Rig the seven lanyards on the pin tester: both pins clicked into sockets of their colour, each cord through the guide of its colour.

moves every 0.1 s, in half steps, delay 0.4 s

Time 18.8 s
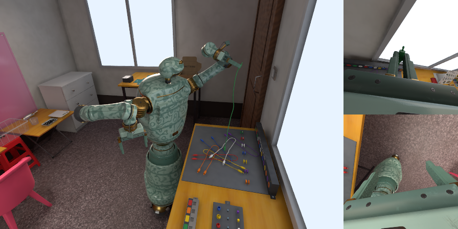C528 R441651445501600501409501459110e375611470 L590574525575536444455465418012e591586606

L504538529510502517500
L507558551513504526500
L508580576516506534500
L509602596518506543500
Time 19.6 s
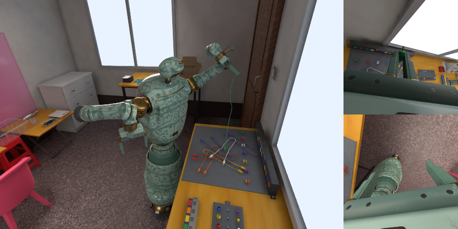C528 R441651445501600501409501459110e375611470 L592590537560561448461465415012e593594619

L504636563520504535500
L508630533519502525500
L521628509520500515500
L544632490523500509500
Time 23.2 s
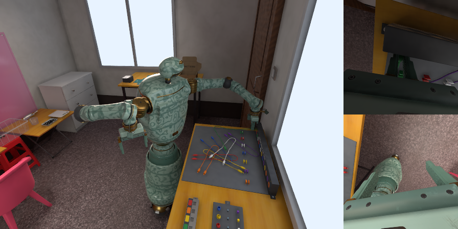C528 R441651445501600501409501459110e375611470 L640705557503600499476500403012e600631617

hold
L506498499499498496500
L498498500500498500500
L496498499500500500500
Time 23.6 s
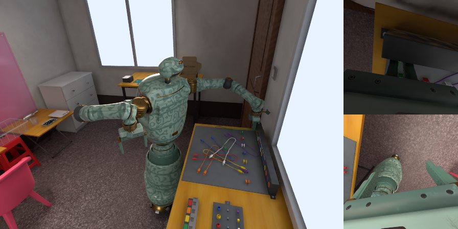C528 R441651445501600501409501459110e375611470 L642705556504600499476500403012e601631615

hold
L498498500
hold
L498498500500500500511
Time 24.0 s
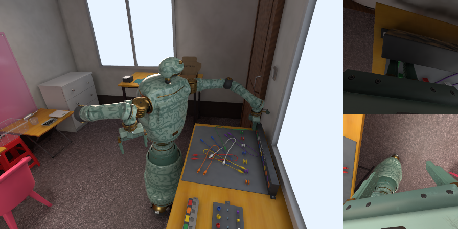C528 R441651445501600501409501459110e375611470 L642705556504600499476500403012e601631615

hold
hold
hold
L500498502
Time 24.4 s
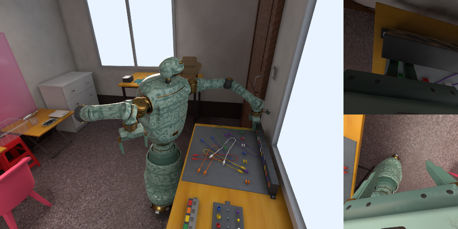C528 R441651445501600501409501459110e375611470 L642705556504600499476500403012e601631615

L500488502
L494474497500504500503
L472458482500518502500
L446448465500536502500
L422464447502550502500
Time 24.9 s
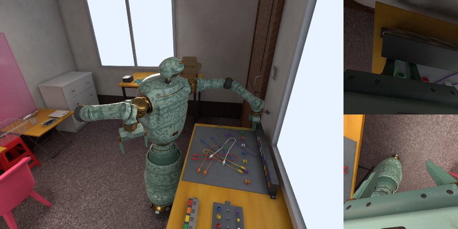C528 R441651445501600501409501459110e375611470 L642705556504600499476500403023e601631616

L404488435504560503500e506490473
L389504425502568502500e508496459
L378508417502574502500e510502443
L372510414502576502500
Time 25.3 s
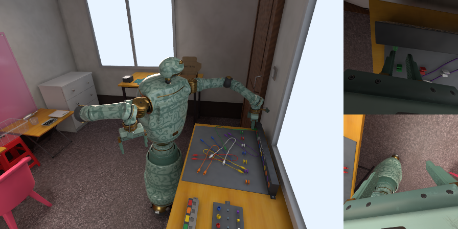C528 R441651445501600501409501459110e375611470 L636697553503600499463500407026e601629617

L374510415502572502500
L382510420501566504500
L394512429499556504500
L409518439500544502500
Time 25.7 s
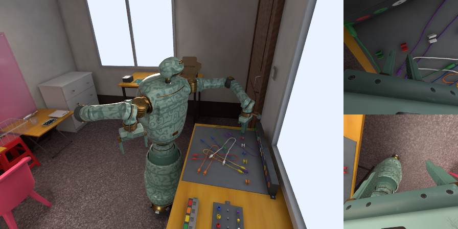C528 R441651445501600501409501459110e375611470 L613697537502600499423501436026e602628608

L426522450500534502500
L457516472500520502500
hold
L500498500
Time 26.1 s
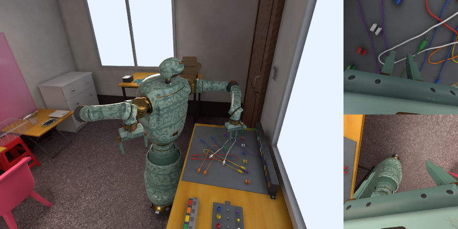C528 R441651445501600501409501459110e375611470 L588699519501600500402501480026e603630589

hold
L500504500
L500526502500498500500
L499548506
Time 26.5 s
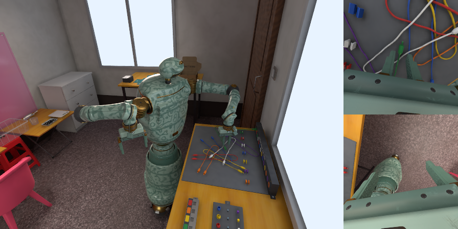C528 R441651445501600501409501459110e375611470 L578703512500600501400500497026e601633580

L499548504498498500500
L500532502
L500514502
hold
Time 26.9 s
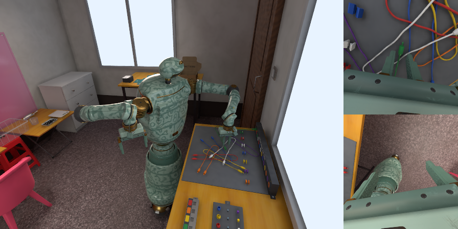C528 R441651445501600501409501459110e375611470 L578705512500600500400500496026e601634580

hold
L500504502502500500475
hold
hold
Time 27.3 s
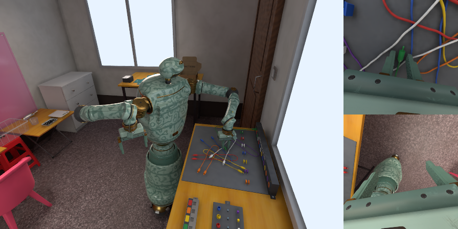C528 R441651445501600501409501459110e375611470 L578712513500600499400500495026e600639580

hold
hold
hold
L507462507496502501500
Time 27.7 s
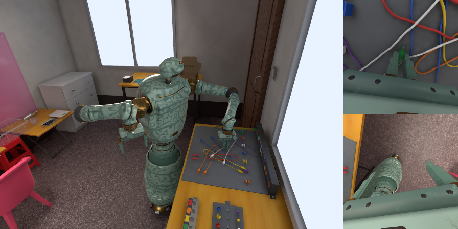C528 R441651445501600501409501459110e375611470 L578712513499600500400499495012e600639580

L516422514494504503500
L527394524490506503500
L538384535486510502500
L554384550481512504500
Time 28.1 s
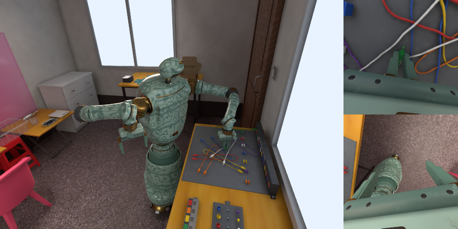C528 R441651445501600501409501459110e375611470 L578712513500600500400499495012e600639580

L566394561477516505500
L577428573473518504500
L586466580471518502500
L595494587469518502500
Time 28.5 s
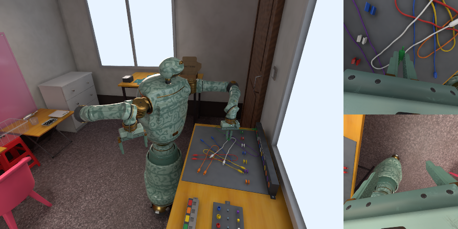C528 R441651445501600501409501459110e375611470 L582695516498600493400498499012e603629593

L597510590470518500500
L577530573480512499500
L552554549490506499500
L532582529496504499500
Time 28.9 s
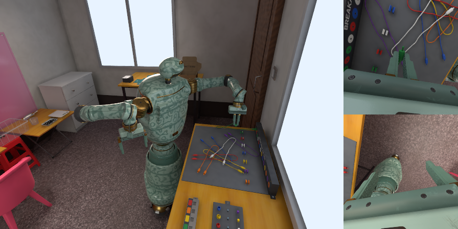C528 R441651445501600501409501459110e375611470 L599676533493596473401496513012e600627620

L522602519496502497500
L511594512498500498500
L501574504e506512487
L498542500e506502489
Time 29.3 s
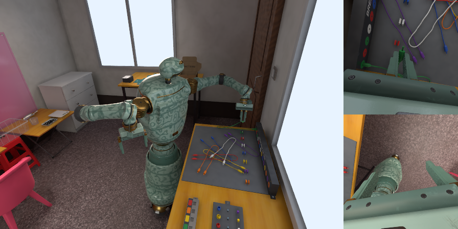C528 R441651445501600501409501459110e375611470 L616683548489591459403499523012e592630637

Le503500494
hold
hold
L494516497
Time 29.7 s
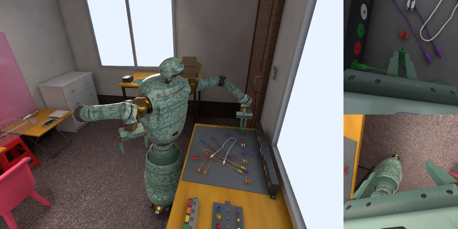C528 R441651445501600501409501459110e375611470 L619702551489590458403499524012e592633636

L493530495500502500500
L494530497
L498522500
hold
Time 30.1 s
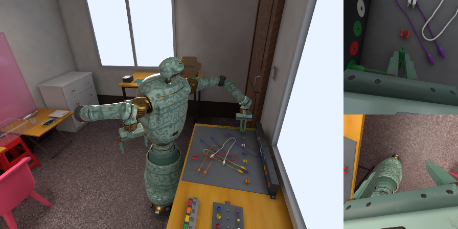C528 R441651445501600501409501459110e375611470 L619704551490590458403500523012e593633636

L502502498500496498500
L510500487502484498500
L518498474506466499500
L527494465512438500500
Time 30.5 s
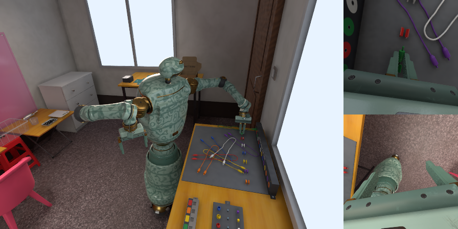C528 R441651445501600501409501459110e375611470 L618710550489590458403500524012e593635634

L533486462516416500500
L533482468520406505500
L532482474521404511500
L529484480518402513500e521488430
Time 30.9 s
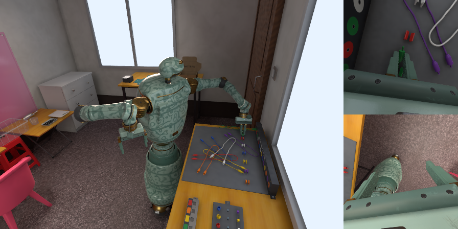C528 R441651445501600501409501459110e375611470 L620710547495591459401500512012e594636632

L526486485517402512500e520484428
L523488491514404514500
L517492494510414515500
L510496497505444511500
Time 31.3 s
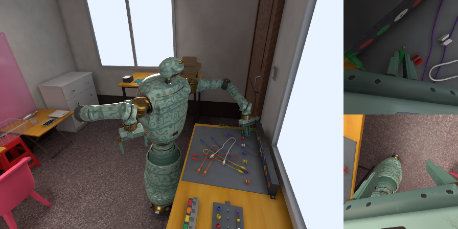C528 R441651445501600501409501459110e375611470 L626708541512595473410499456012e599636621

hold
hold
hold
L508500499502500500500
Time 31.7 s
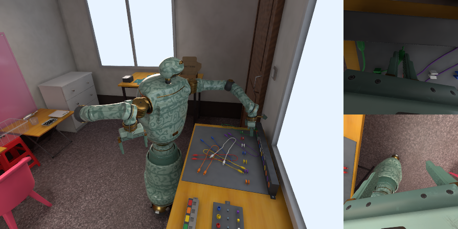C528 R441651445501600501409501459110e375611470 L632705538512599495467500406012e602633607

L519500496
L523498493500500498500
L525498493
L527498494497500494500
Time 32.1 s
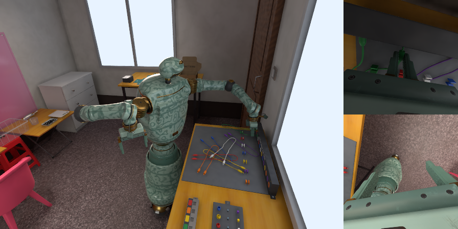C528 R441651445501600501409501459110e375611470 L633705538511599497476500403012e602633606

L527498494
L525498493497500492500
hold
hold
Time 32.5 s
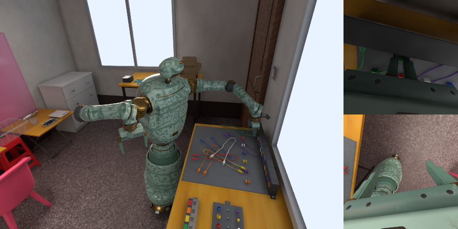C528 R441651445501600501409501459110e375611470 L636705537510599498476501403012e603633603

hold
L506498499499500496500
L498498502500500498500
L496498501500500500500
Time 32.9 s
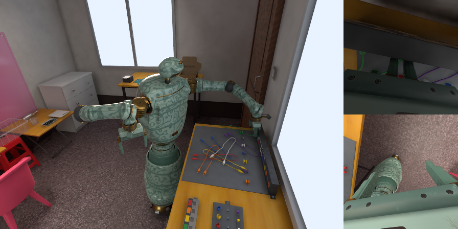C528 R441651445501600501409501459110e375611470 L637705536511599498476501403012e602634602

L496498501
hold
hold
L498498502
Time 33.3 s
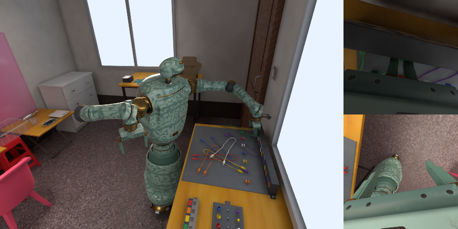C528 R441651445501600501409501459110e375611470 L637705536511599498476501403012e603633603

hold
L498498502
hold
L498498502500500500511
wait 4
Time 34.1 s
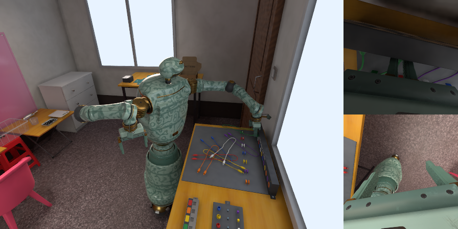C528 R441651445501600501409501459110e375611470 L637705536511599498476501403012e603634603

L498490502
L494478501500502500500
L471462490502516500500
L443450476504534501500
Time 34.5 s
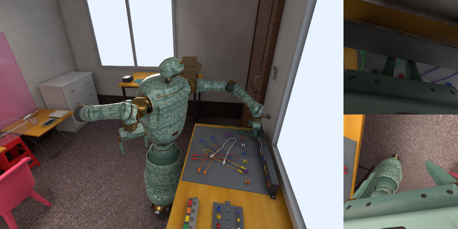C528 R441651445501600501409501459110e375611470 L637705537511599498476501403023e603633603

L418462465506552501500
L403484459508564501500
L389500455508576503500
L378502449508586503500
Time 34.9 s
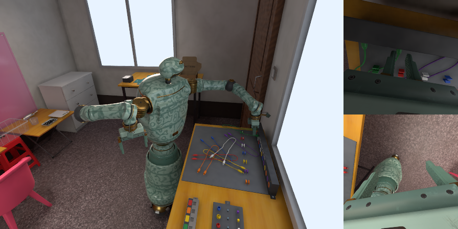C528 R441651445501600501409501459110e375611470 L633699535511599498468502405023e603632604

L368502444510594503500
L363502441510598503500
L357504440508604503500
L355504440507606505500
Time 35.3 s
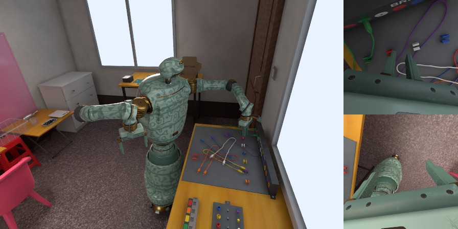C528 R441651445501600501409501459110e375611470 L611696526509600498425506434023e603630600

L355506440507608505500
L357506440505608505500
L365506442503606504500
L368506444503604504500
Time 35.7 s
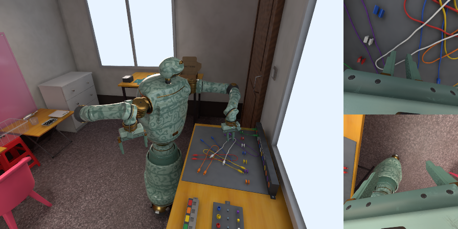C528 R441651445501600501409501459110e375611470 L581697513507600499400507504023e602632585

L378508449501598504500
L387510453501592504500
L403514459501586504500
L416522465501578504500
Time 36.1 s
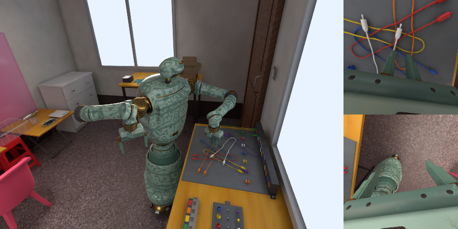C528 R441651445501600501409501459110e375611470 L551698500504600500434503575023e593637562

L447518477499550504500
L481506491498518502500
hold
hold
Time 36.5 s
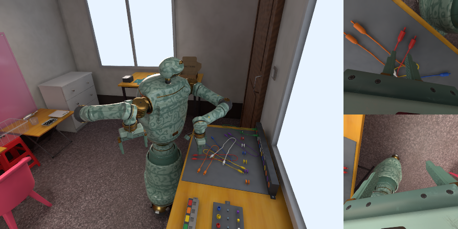C528 R441651445501600501409501459110e375611470 L527701490501600500496500600023e579643544

hold
hold
L502500500
hold
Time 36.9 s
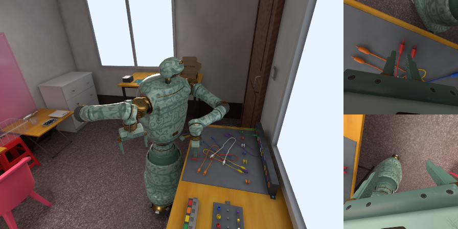C528 R441651445501600501409501459110e375611470 L523703488500600500511500599023e574647540

L502500500
hold
hold
L498526502
L496550503
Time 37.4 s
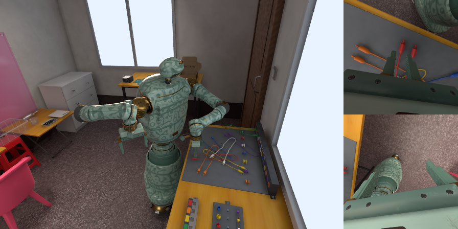C528 R441651445501600501409501459110e375611470 L523703488500600500511500599023e574647540

L495548505
L499530504
L500514502
hold
hold
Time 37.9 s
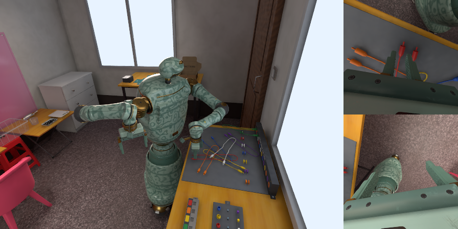C528 R441651445501600501409501459110e375611470 L523708488500600500511500599023e573651541

L500498500500500500477
hold
hold
hold
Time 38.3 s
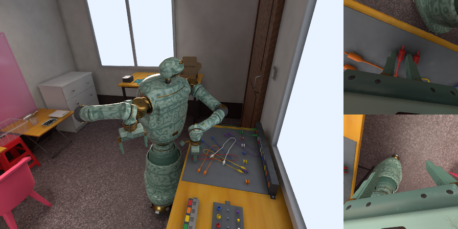C528 R441651445501600501409501459110e375611470 L522712488500600500511500599023e572654542

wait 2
L504460501500488500500
L510416497500476500500
L514388498500468500500
L518380498500462500500e521408495
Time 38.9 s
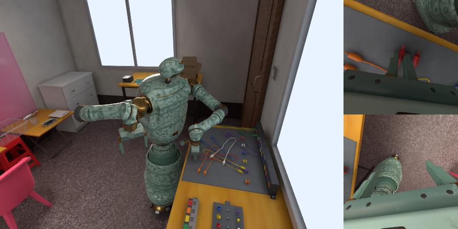C528 R441651445501600501409501459110e375611470 L522712488500600500511500599012e572654542

L529372498492450499500e527400510
L540366499484436498500e535392527
L554360501472422500500
L566354501459410505500
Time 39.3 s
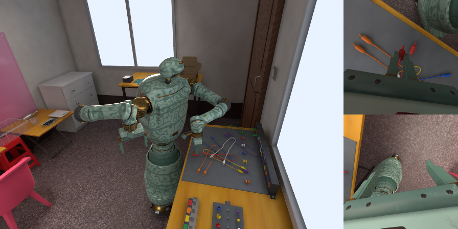C528 R441651445501600501409501459110e375611470 L525694488500600499492501600012e576642540

L576348504452404510500
L580344505448404513500
L578344506450406515500e516408591
L572346508453410518500e501416581
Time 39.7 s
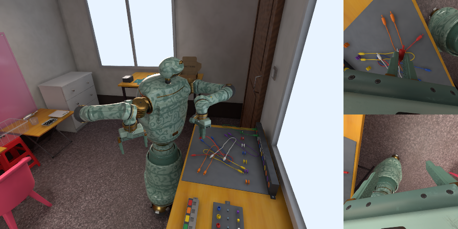C528 R441651445501600501409501459110e375611470 L535665488504598483444516581012e583619546

L566344507457416516500e481414564
L559342510462422513500
L555336511458424509500
L553330511451424504500
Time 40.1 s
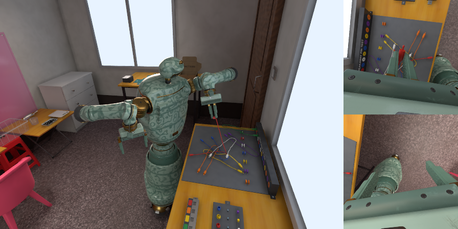C528 R441651445501600501409501459110e375611470 L552632489517587454405527516012e590597566

L549326513443428500500
L545330514440434498500e450450515
L541342514438444498500e471478494
L539358511440454498500e482490481
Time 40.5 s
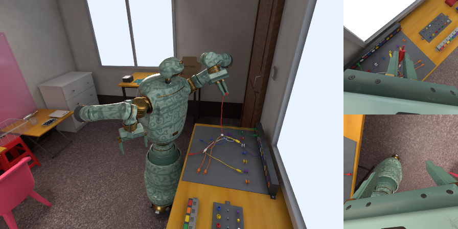C528 R441651445501600501409501459110e375611470 L564597491540573445412513454012e583578579

L531382510448464497500e484492486
L523410509456474496500e487494488
L512450504474486497500e497500492
L504484499
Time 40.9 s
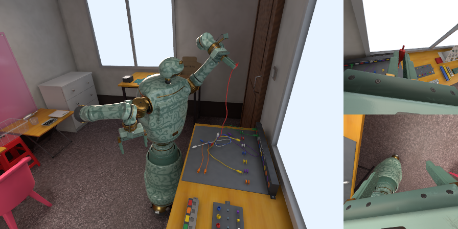C528 R441651445501600501409501459110e375611470 L574562494566548442442483420012e573567583

hold
hold
L500502500
hold
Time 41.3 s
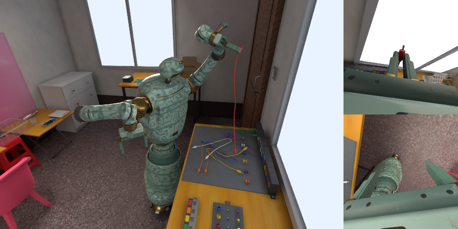C528 R441651445501600501409501459110e375611470 L577546496576532443455463419012e570565580

hold
L500502500
hold
hold
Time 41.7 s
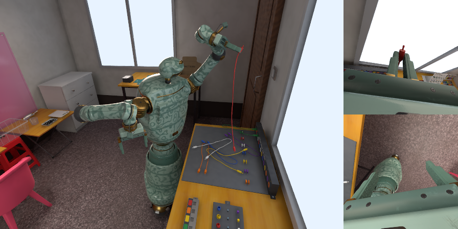C528 R441651445501600501409501459110e375611470 L577546496576532443455463419012e570565580

hold
hold
L500500502
L503504510
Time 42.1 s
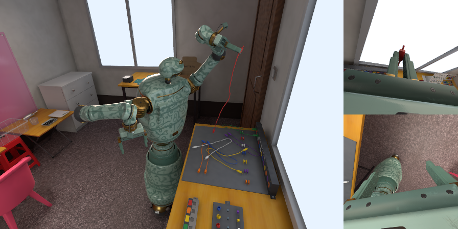C528 R441651445501600501409501459110e375611470 L578546495576532443455463419012e570565580

L506512519498500500500
L509518525
L510522530
L514528534
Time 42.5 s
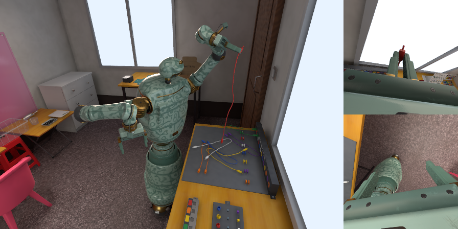C528 R441651445501600501409501459110e375611470 L578547496576532443455463419012e570565580

L515532538502500500500
L517534541
L516536543
L518538543
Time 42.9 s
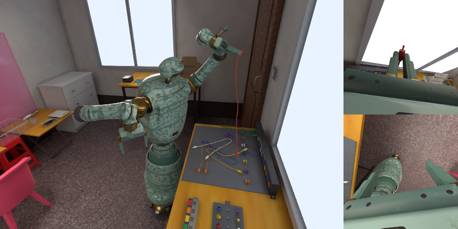C528 R441651445501600501409501459110e375611470 L580551501576531443454463419012e574567585

L519538541502500502500
L519538541
L517538539
L513534536
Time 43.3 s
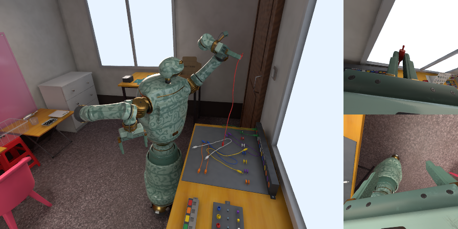C528 R441651445501600501409501459110e375611470 L583559510576531443454463419012e580571594

L512528532
L510522528
L509518523
L508516517502500502500
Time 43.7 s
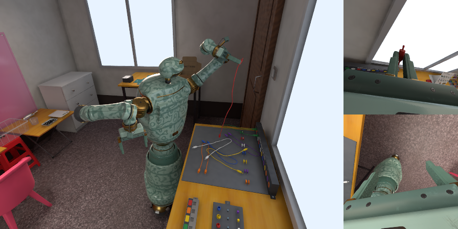C528 R441651445501600501409501459110e375611470 L587567518575532443454463419012e585577604

L504514513
L503512510503500504500
L501512508505498505500
L501512506505498507500
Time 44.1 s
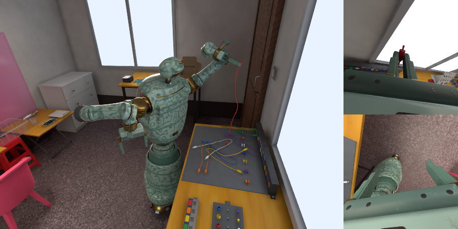C528 R441651445501600501409501459110e375611470 L590572524575532443454463419012e587581610

L501514506505500509500
L503516508507500511500
L503518510509500511500
L502526514510502513500
